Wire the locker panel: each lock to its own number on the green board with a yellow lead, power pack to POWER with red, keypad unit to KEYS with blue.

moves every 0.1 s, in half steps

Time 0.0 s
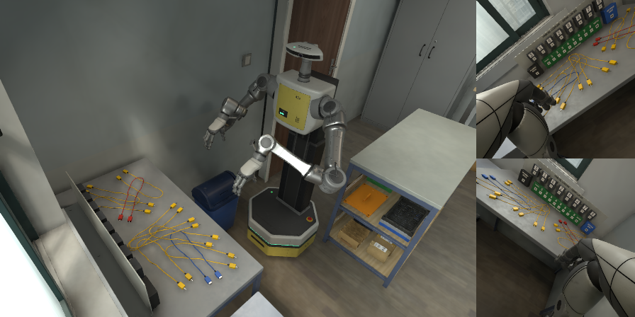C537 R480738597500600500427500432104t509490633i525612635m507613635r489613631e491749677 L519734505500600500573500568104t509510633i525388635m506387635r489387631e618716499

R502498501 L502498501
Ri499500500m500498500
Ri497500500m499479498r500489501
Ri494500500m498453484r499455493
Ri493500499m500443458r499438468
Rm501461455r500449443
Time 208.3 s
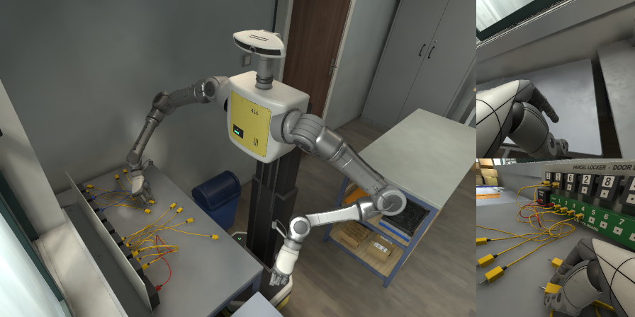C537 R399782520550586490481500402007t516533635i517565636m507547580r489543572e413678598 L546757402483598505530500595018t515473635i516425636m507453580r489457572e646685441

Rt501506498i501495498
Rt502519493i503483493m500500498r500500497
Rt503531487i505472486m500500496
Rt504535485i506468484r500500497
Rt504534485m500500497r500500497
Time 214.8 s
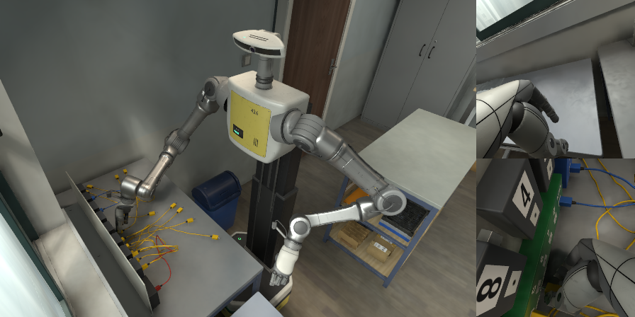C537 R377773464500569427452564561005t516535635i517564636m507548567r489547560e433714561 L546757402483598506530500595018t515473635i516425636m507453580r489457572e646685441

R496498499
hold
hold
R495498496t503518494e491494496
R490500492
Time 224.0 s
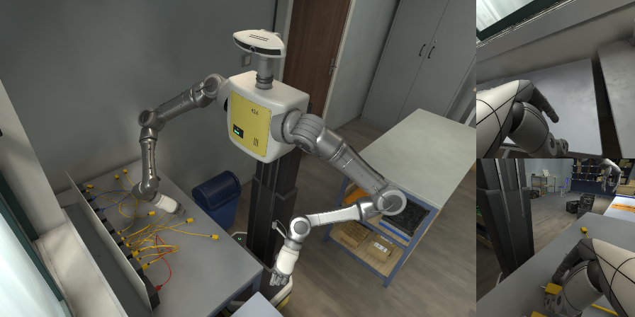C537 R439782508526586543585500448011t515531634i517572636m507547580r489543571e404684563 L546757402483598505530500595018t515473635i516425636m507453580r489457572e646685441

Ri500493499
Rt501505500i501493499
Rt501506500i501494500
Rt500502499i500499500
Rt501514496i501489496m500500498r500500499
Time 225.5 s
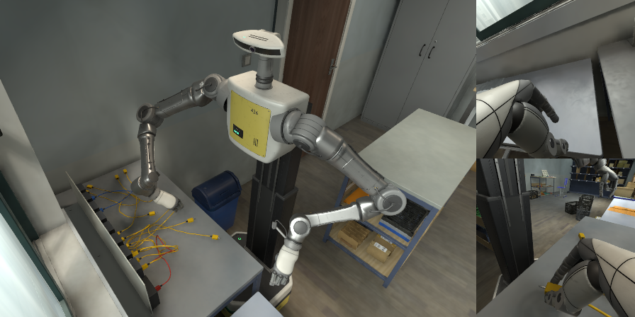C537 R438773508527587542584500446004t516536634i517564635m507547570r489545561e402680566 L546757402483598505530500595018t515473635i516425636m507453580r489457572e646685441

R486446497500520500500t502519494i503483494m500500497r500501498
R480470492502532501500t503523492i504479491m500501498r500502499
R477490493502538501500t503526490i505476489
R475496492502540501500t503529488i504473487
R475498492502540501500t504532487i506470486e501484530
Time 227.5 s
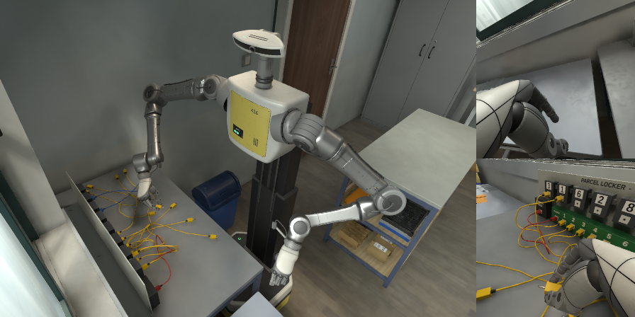C537 R415766497549586490466509406004t516536634i522564635m507549568r489547560e405666594 L546757402483598505530500595018t515473635i516425636m507453580r489457572e646685441

R481498493500540500500t503530488i503471486
R479498494502540501500t504532486i502468484
R479498494502540501500t504532485
R479500494502540501500t504533485
R479500494502540501500t504532486
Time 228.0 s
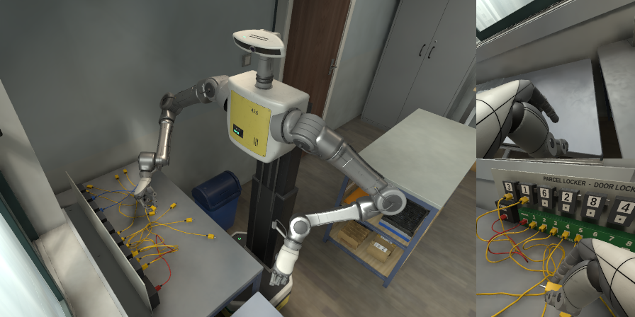C537 R409765494545586476439510421004t516537634i517564635m507549568r489547560e421683604 L546757402483598505530500595018t515473635i516425636m507453580r489457572e646685441

R477498493503540499500t504532486
R479498494503542499500t504532486
R479498494502542501500t504532486
R480498496502540501500t504532486
R479498494503540499500t504532486
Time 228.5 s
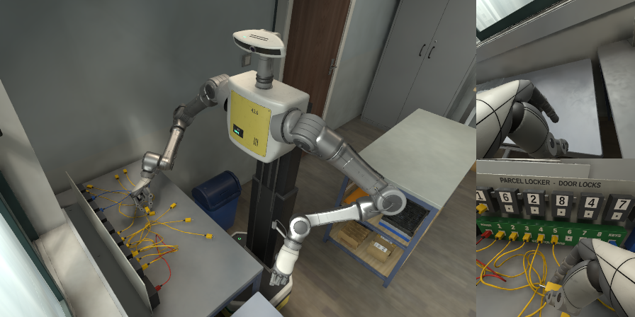C537 R403764491534586462414513451004t516537634i517564635m507549568r489547560e437699605 L546757402483598505530500595018t515473635i516425636m507453580r489457572e646685441

R479500494503540499500t504532486
R479500494503540499500t504532486
R481500493503540499500t504532486
R481498493503540499500t503532486
R481498493501540498500t503532486
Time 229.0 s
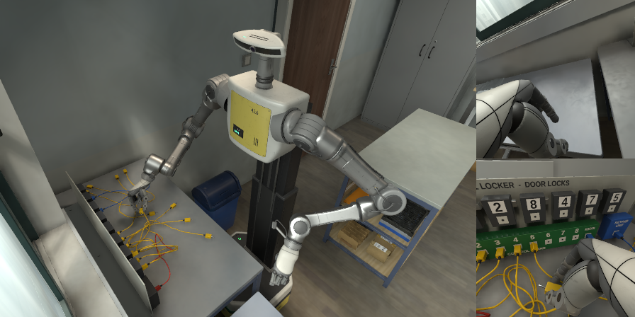C537 R396764489521586453402515484004t516537634i517564635m507549568r489547560e450712597 L546757402483598505530500595018t515473635i516425636m507453580r489457572e646685441

R481498493501540498500t503532486e538540455
R481498493501540498500t503532486
R482498491503538499500t503532486
R480498490501538498500t503532486
R480498490501540498500t503532486
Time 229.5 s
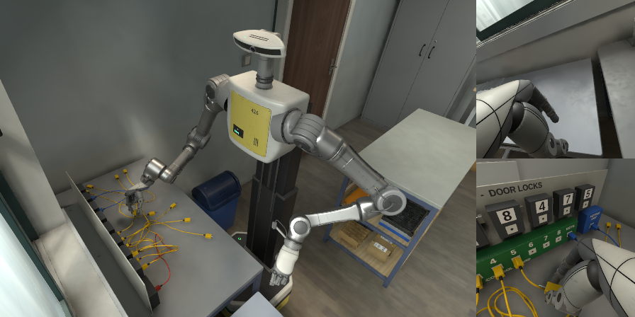C537 R390763486505585448403517519004t516537634i517564635m507549568r489547560e458721584 L546757402483598505530500595018t515473635i516425636m507453580r489457572e646685441

R482498491501540498500t503532486
R482498491501540498500t503532486e516522438
R480498490501538498500t503532486
R480498490501538498500t503532486
R480498490501538498500t503532486
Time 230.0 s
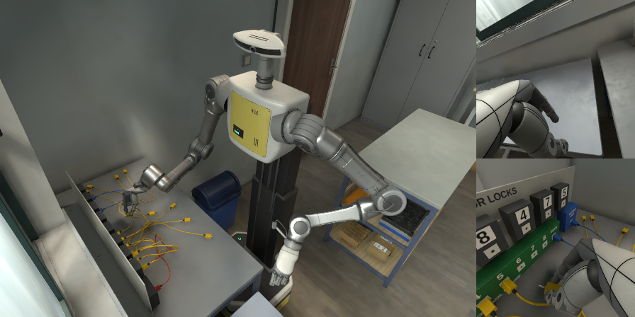C537 R385763483489585449416519551004t516537634i517564635m507549568r489547560e463727568 L546757402483598505530500595018t515473635i516425636m507453580r489457572e646685441

R480498490500540500500t503532486
R481498488500540500500t503532486e494502439
R480504486499538497500t503532486e472494452
R470528479498528499500t503532486e463492457
R462552472500516500500t503529488i506471486
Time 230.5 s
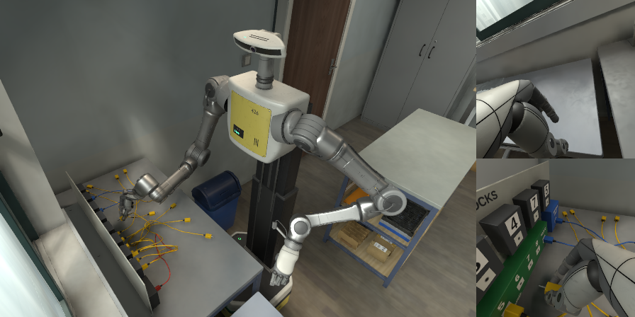C537 R378765479475585454435521573004t516537634i517564635m507549568r489547560e460727553 L546757402483598506530500595018t515473635i516425636m507453580r489457572e646685441

R462546470t502526490i505474488
R468526472t503529488i506471486
R483510484t503532486i506468484
Rt503532486
Rt503529488i506471486
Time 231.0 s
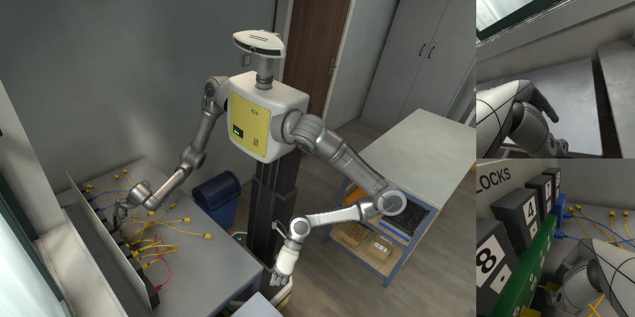C537 R372772473474585455437520575004t516537634i518564635m507549568r489547560e455726546 L546757402483598506530500595018t515473635i516425636m507453580r489457572e646685441

Rt501521493i503478491m500500499r500500499
Rt500514496i502484495
R497500501t501514496
R493498497498498499500t501515495
R488498493498496499500t501516495i503485494r500500501
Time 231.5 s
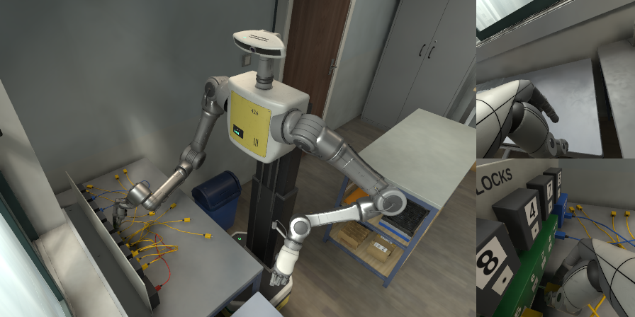C537 R371772472475585454436521574005t516535634i517564635m507549567r489547559e455725546 L546757402483598506530500595018t515473635i516425636m507453580r489457572e646685441

R490498494t501516495m500500501
R493498497t501516495
R496498499t501516495
R496498499t501516495
Rt501516495
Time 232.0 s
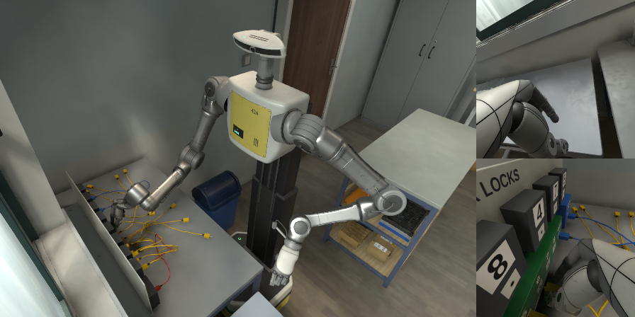C537 R369772471475585454436521574005t516535634i518564635m507549568r489547560e453725544 L546757402483598505530500595018t515473635i516425636m507453580r489457572e646685441

R498498499t501516495
Rt501517495i502483494
Rt501517495
Rt502523492i504478491
R494500498t503527489i505474488
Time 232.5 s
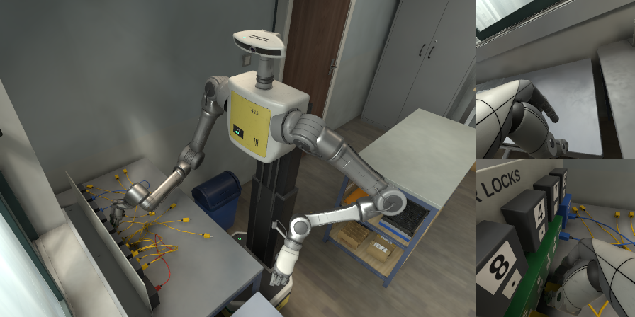C537 R369772471475585454436521574004t516536634i518564635m507549568r489547560e453725544 L546757402483598505530500595018t515473635i516425636m507453580r489457572e646685441

R490502492t503530487i504470485
R488500487t504533485i504467482
R487502488t504534485i506466482
R486500488t504535484
R484502487t504535484
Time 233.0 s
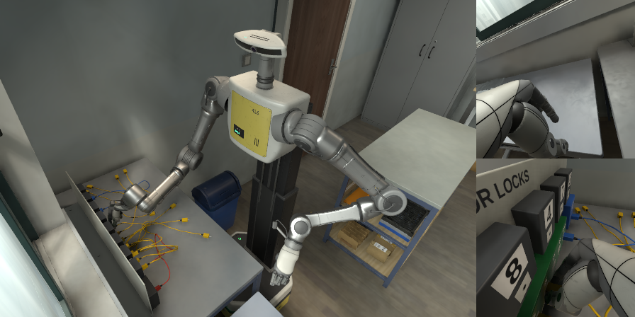C537 R367772469475585454436521574004t516536634i517563635m507549568r489547560e451724541 L547757402483598505530500595018t515473635i516425636m507453580r489457572e646685441

Rt504535484
Rt504536483i506467483
R493502495t504536483
R496500499t504536483e496498505
R496500499t504535484i506467483
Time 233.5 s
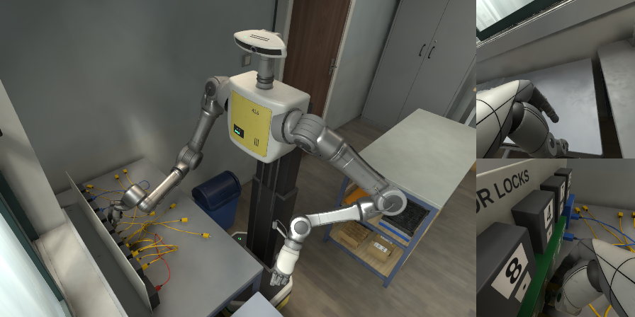C537 R367772469475585454436521574004t516536634i518564635m507549568r489547560e451724542 L547757402483598505530500595018t515473635i516425636m507453580r489457572e646685441

Rt504535484
Rt504535484
Rt504535483
Rt503528489i505474489
R498500499t501510497i502491497
R499500502t500499500i500501500
hold
R501496503
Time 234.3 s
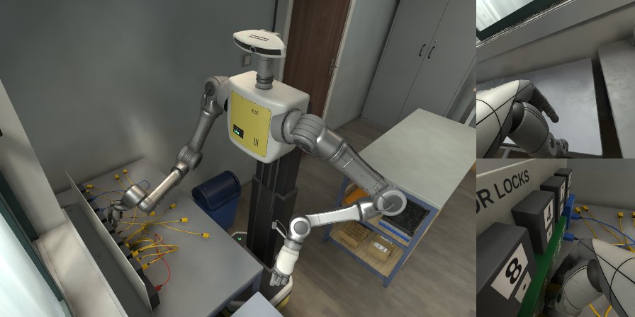C537 R367772469475585454435521573007t516534634i517566635m507549568r489547560e451724542 L546757402483598506530500595018t515473635i516425636m507453580r489457572e646685441

R508474512501498503500t500500499i500500499
R517454522503496503500t500498500i500502500
R522458526503484503500t499493500i500506500m500499503r500498503
R525478525502470501500t499493500i499508500m500499504r500497507
R522492522502462501500i499505500m500498508r500497507e495500571
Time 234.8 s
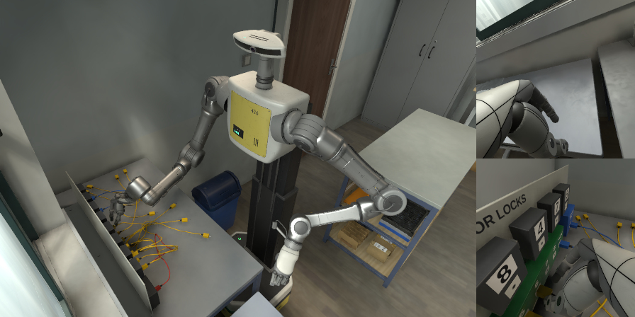C537 R371765473477585453429518568013t515530634i517570635m507548570r489546562e453725551 L547757402483598506530500595018t515473635i516425636m507453580r489457572e646685441

R520498521502460501500m499500507r500499506e490494574
R518500520500460500500m499501504r500500504
R520498521500460500500m500500502r500500503
R520496519499460502500m500500502
R521498517499460502500m500500502
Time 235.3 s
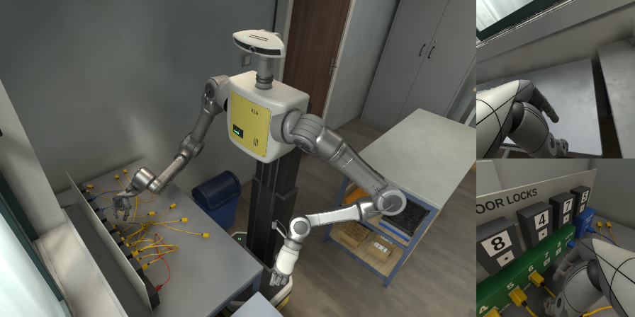C537 R377765478495586449408516536017t515527634i516574635m507547577r489544571e451723568 L546757402483598506530500595018t515473635i516425636m507453580r489457572e646685441

R520498519500460500500m500500502e478476566
R520498519500460500500m500500502e472472564
R520498519500460500500e473468562
R519498518497460501500m500500501e471466557
R519496516497460501500
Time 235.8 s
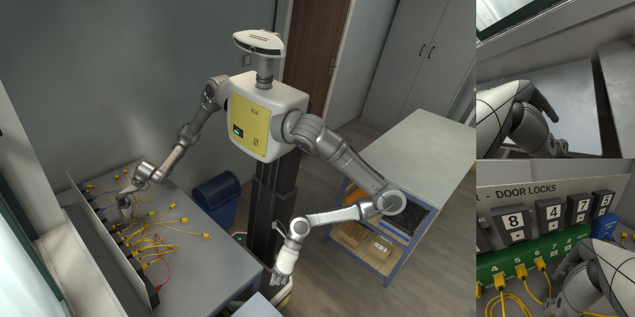C537 R383765482513586451401515501017t515527634i516574635m507547580r489544571e445716584 L546757402483598505530500595018t515473635i516425636m507453580r489457572e646685441

R520498519500460500500
R521498517500460500500
R519498516500460500500
R519496516500460500500
R519496516497460501500
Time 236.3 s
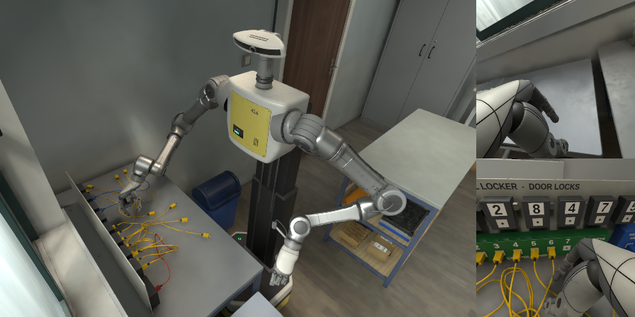C537 R389764486528587459407514466017t515527634i516574635m507547580r489544571e435704596 L546757402483598505530500595018t515473635i516425636m507453580r489457572e646685441

R521496517497462501500
R521496517500460500500
R522496515500460500500
R520498514500460500500e439428506
R520498514500460500500e438426499
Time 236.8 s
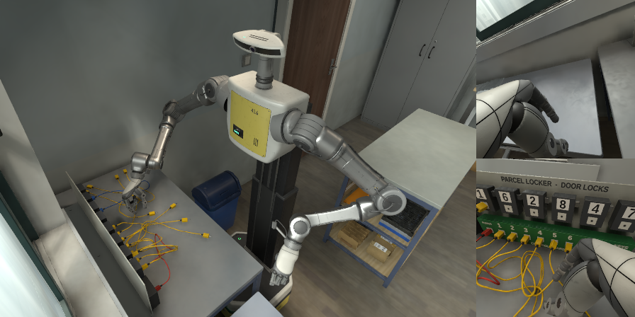C537 R396764490540587471425513435017t515527634i516574635m507547580r489544571e423689601 L546757402483598505530500595018t515473635i516425636m507453580r489457572e646685441

R520496514498460499500e439426491
R522496515498460499500e442428483
R522496515499460502500e443428475
R522496515499460502500e444430469
R520496514500460500500e449438465
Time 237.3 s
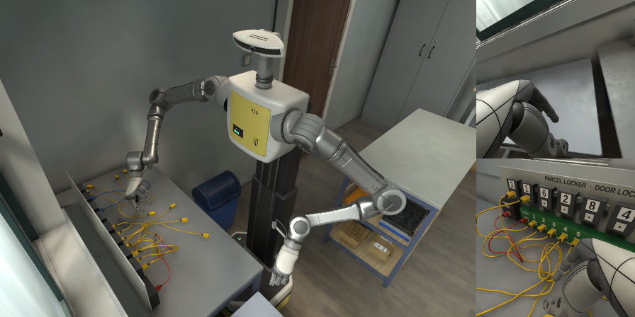C537 R401764494546587484449512415017t515527634i516574635m507547580r489544571e408671596 L546757402483598505530500595018t515473635i516425636m507453580r489457572e646685441

R521496513500460500500e460452465
R523494512500460500500
R525494512500460500500
R525496512498460499500
R525496512498458499500
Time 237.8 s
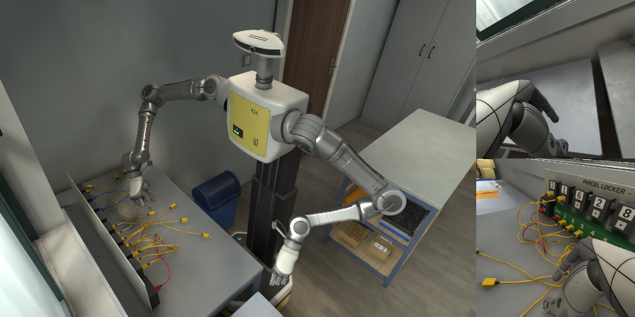C537 R407764499549587502485510402017t515527634i516574635m507547580r489544571e403665591 L546757402483598505530500595018t515473635i516425636m507453580r489457572e646685441

R525496512500458500500
R525496512500460500500
R526496510501460498500
R525498512499460497500
R525498514498460499500
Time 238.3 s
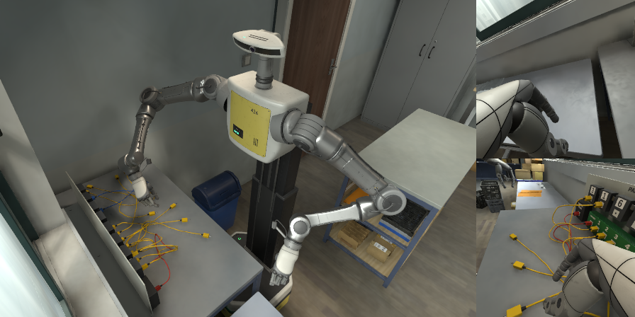C537 R413763503545587518521509403017t515527634i516574635m507547580r489544571e402668586 L546757402483598505530500595018t515473635i516425636m507453580r489457572e646685441

R526498515500460500500
R526496515500460500500
R526496515500460500500
R527498513498460499500e491504473
R527498513498462499500
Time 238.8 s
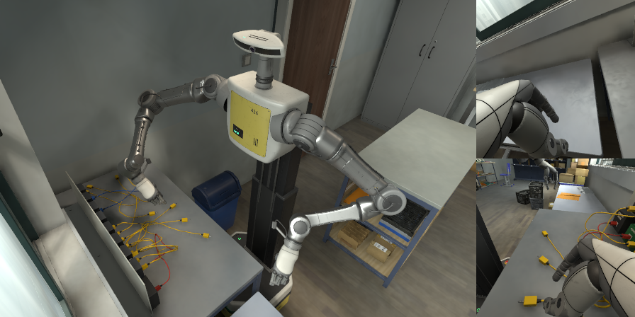C537 R420763507536588532555508417017t515527634i516574635m507547580r489544571e401669581 L546757402483598505530500595018t515473635i516425636m507453580r489457572e646685441

R526498515501462498500
R526508515501462498500
R523522513500464500500
R515538510500478500500
R507546503
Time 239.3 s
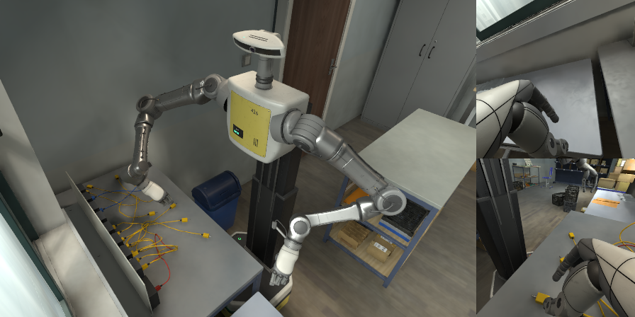C537 R425767511525588541577507437017t515527634i516574635m507547580r489544571e400674574 L546757402483598505530500595018t515473635i516425636m507453580r489457572e646685441

R504532501500498500500
R501512503
hold
hold
R510522513498500495500i500499500
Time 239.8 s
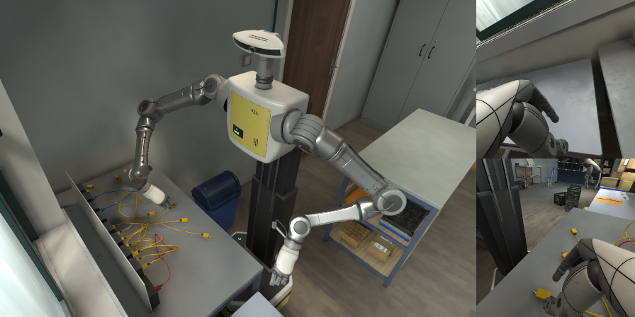C537 R425772511525588541578507438017t515527634i516574635m507547580r489544571e401677573 L546757402483598505530500595018t515473635i516425636m507453580r489457572e646685441

R517544522496500490500t500503500i500497500
R516550524496500490500t501514497i502486497m500500498r500500498
R511540515t500501500i500499500m500500501r500500501
R507524509499500497500m500500501r500500501
Rt499494502i499507502
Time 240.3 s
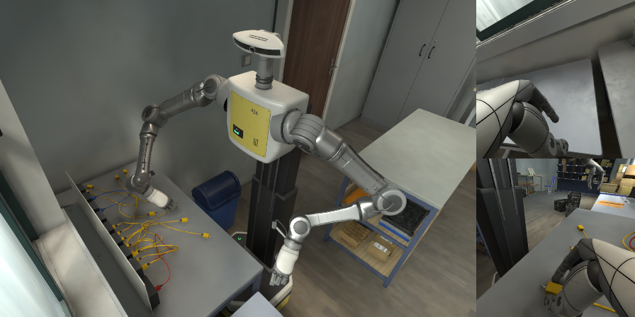C537 R428782515531587539578500438011t515531633i517571635m507547580r489544571e405684573 L546757402483598505530500595018t515473635i516425636m507453580r489457572e646685441

hold
Ri500501500
Rt500500501i500497500
Rt500504501i500494500
Rt501504500i500494500
Rt501506500i501493500
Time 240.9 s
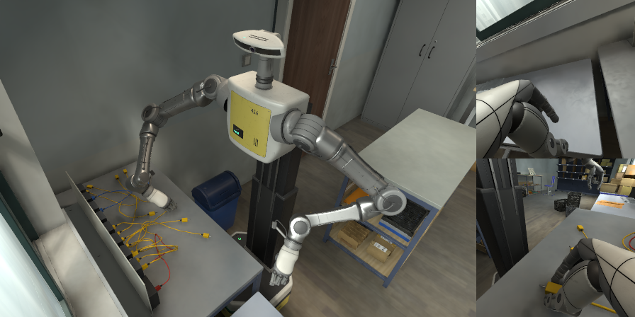C537 R428782515531587539578500438008t516533635i517568636m507547580r489544571e405684573 L546757402483598505530500595018t515473635i516425636m507453580r489457572e646685441

Rt501507500i501493500
Rt501504500i500497500
Rt502514495i502487495m500500498r500500499
Rt503526490i504475489m500500496r500500497
Rt504535484i506467483
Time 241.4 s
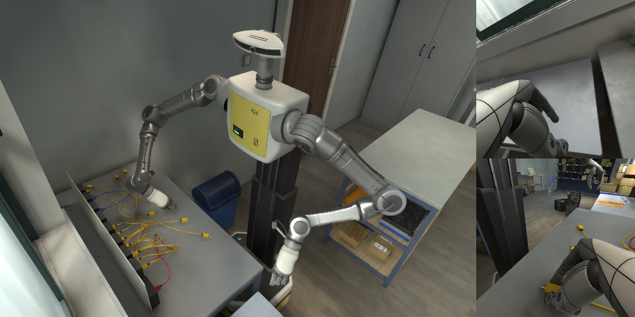C537 R428782515531587539578500438004t516535635i517563636m507547578r489544570e405684573 L546757402483598505530500595018t515473635i516425636m507453580r489457572e646685441

Rt504535484i506469484m500500497r500500497
Rt504535485i506468484m500500497r500500497
Rt504534485m500500497r500500497
R502498501t504534485m500500497r500500497
R502482501t504534485m500500497r500501497e491484501
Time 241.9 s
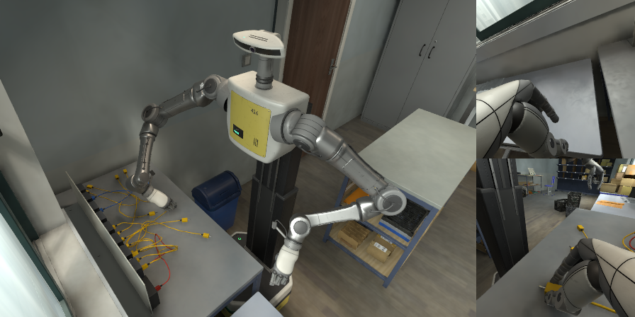C537 R428782515531587539578500438003t516536634i518563636m507547573r489544565e405684573 L546757402483598505530500595018t515473635i516425636m507453580r489457572e646685441

R502460501t504531487i505470486m500500497r500501497
R501438498500504500500t502523492i503478491m500500497r500501497
R500428496502510501500t502518494i502482494m500500497r500501497
R494442487503520503500t502519494m500501497
R493464480505532504500t502522492i504478491r500502499
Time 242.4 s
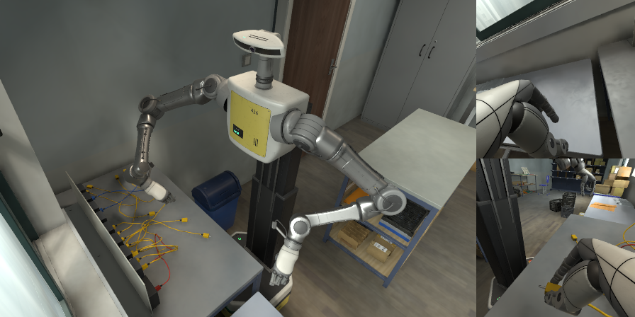C537 R428768513532587538573502432004t516536634i517564636m507548569r489545560e402674578 L546757402483598505530500595018t515473635i516425636m507453580r489457572e646685441

R493480475505538504500t503525491i505475489
R491486475507538505500t503528489i505472487
R491488475507540505500t504532486i506470485
R493488475507540505500t503530488i505471487
R493488475505538504500t503525491i504476490e499482514
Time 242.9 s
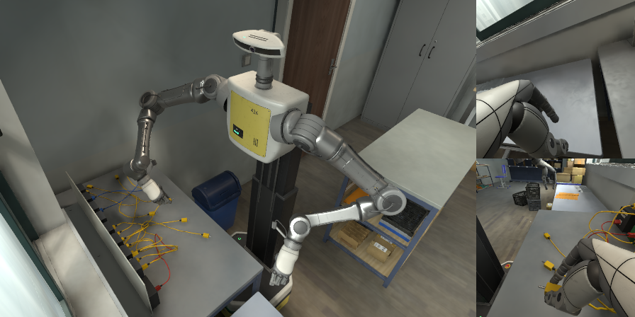C537 R426764506541586530545510411004t516536634i518563636m507549568r489547560e402671583 L546757402483598505530500595018t515473635i516425636m507453580r489457572e646685441

R493488475505538504500t502524491i503478490
R493488475507540505500t502520493i504481492
R493488475507540503500t502519494i503482493
R493488475507538503500t502522492i504479491
R493488475507538503500t503525491i504475490
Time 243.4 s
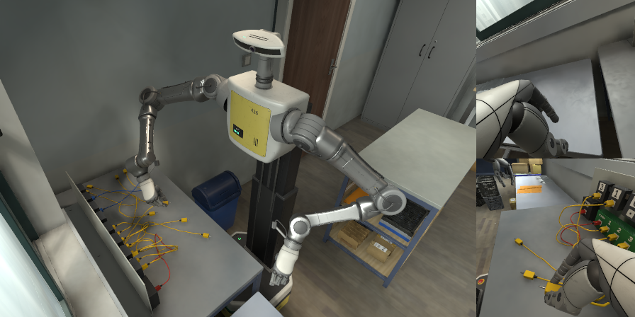C537 R423761499547586521512517402004t516536634i517564636m507548568r489547560e401667586 L546757402483598505530500595018t515473635i516425636m507453580r489457572e646685441

R493488475506540500500t503528489i505472488
R493488475506540500500t504531487i505469486
R494488476506540500500t504534485i506467483
R493488475507540499500t504534485
R492488477507538499500t504534485
